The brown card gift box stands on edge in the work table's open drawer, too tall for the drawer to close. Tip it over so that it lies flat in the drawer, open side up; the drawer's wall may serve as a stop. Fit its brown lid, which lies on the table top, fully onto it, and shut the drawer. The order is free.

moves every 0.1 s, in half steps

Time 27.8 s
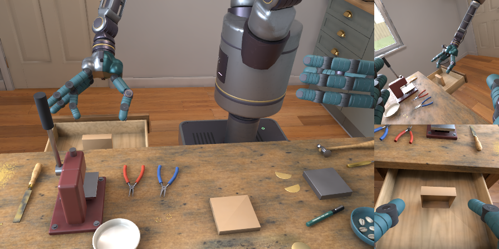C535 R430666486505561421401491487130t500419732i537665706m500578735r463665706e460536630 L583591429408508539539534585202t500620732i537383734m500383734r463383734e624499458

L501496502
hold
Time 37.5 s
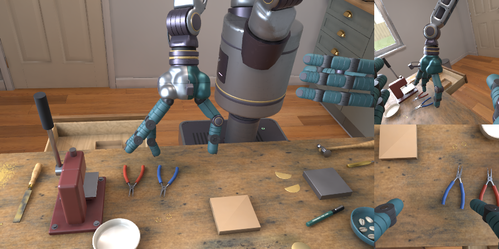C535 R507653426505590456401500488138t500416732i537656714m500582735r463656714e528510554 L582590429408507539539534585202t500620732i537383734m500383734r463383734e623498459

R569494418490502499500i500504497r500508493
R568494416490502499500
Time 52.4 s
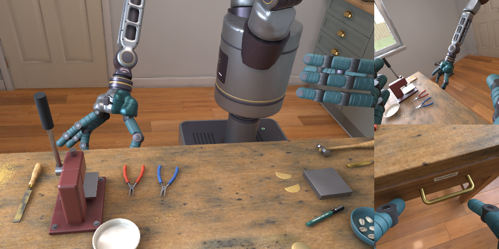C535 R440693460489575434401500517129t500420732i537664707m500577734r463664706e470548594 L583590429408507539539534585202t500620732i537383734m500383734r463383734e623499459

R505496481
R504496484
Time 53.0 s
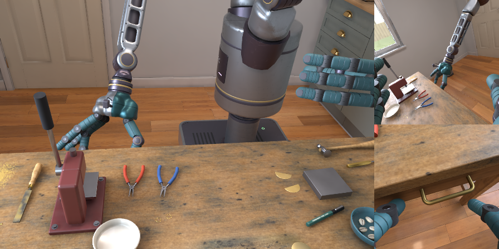C535 R441693457490574434401500516129t500420732i537664707m500577734r463664706e472549591 L582590430408507539539534585202t500620732i537383734m500383734r463383734e623499459

R500490512t500496500m500503500
R497486530t500489500m500508500
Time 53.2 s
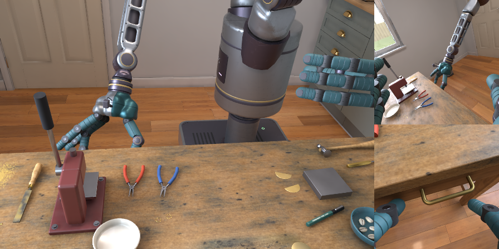C535 R441693457489574434401500516131t500419732i537664707m500578734r463664706e471549592 L582590429408507539539534585202t500620732i537383734m500383734r463383734e623499459

R492482556t500485500m500513500
R491478573t500486500m500516500
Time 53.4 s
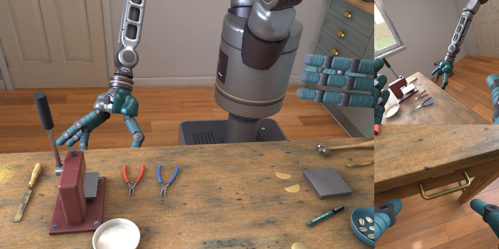C535 R440691462488574434402499518146t500411732i537664707m500585735r463664706e469546596 L583590429408507539539534585202t500620732i537383734m500383734r463383734e623499458

R489478582t500486500m500515500
R490480576t500489500
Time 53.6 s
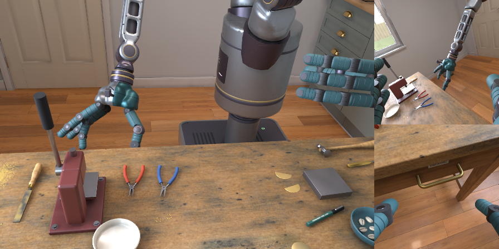C535 R439689470487574434402499518165t500403732i537664707m500596735r463664706e467543603 L583590429408507539539534585202t500620732i537383734m500383734r463383734e623499458

R492484561
R495486543t500497500
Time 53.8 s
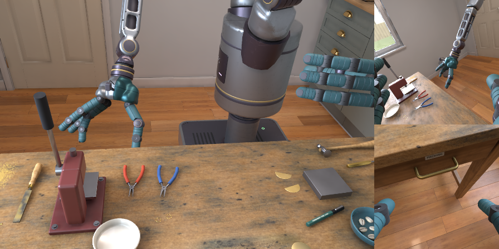C535 R438687477487574434402499518174t500397732i537664707m500600735r463664706e464541610 L583590430408507539539534585202t500620732i537383734m500383734r463383734e624499458

R497492523t500500499
R499496510t500501500
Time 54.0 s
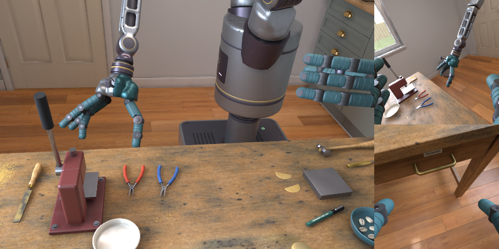C535 R438686479487574434402500518175t500397732i537664707m500600735r463664706e464540612 L583590429408507539539534585202t500620732i537383734m500383734r463383734e624499458

hold
hold
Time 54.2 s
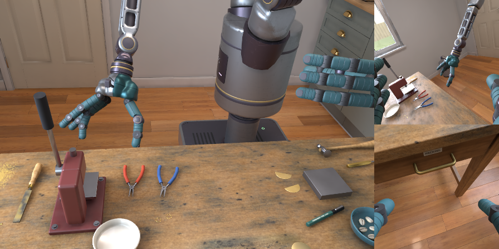C535 R438687479488574434402500518174t500397732i537664707m500600735r463664706e464541613 L582590429408507539539534585202t500620732i537383734m500383734r463383734e623499458

hold
hold
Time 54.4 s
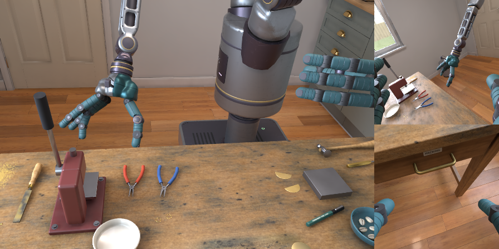C535 R438687479488574434402500518174t500397732i537664707m500600735r463664706e464540613 L582590429408507539539534585202t500620732i537383734m500383734r463383734e623499458

R501496502
hold
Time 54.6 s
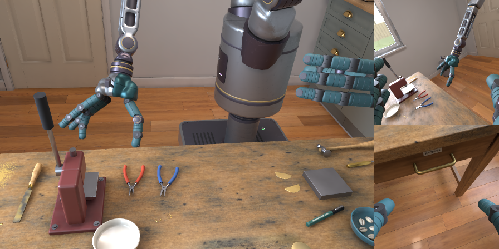C535 R438687479488574434402500518174t500397732i537664707m500600735r463664706e464540613 L582590429408507539539534585202t500620732i537383734m500383734r463383734e623499459

hold
hold
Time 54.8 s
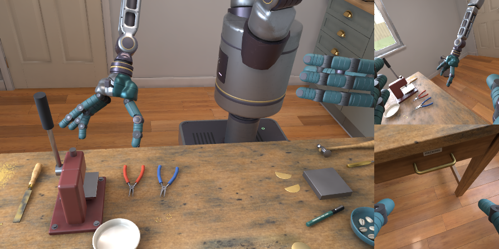C535 R438687479488574434402500518174t500397732i537664707m500600735r463664706e464540613 L583590429408507539539534585202t500620732i537383734m500383734r463383734e623499459

done
